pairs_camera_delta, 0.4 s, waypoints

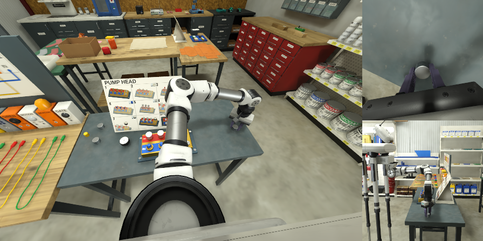R 329 40 735, 0 64 76, -84 -41 35, 32. Base. Head -7 50. Camera 606, 0 -65 -76

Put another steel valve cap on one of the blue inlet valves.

position x=-14 y=-22 z=-33 rotation rx=+0.1 ry=-3.4 rz=-4.6 grip=-10 | base forward=+0 left=+0 turn_left=+0.0
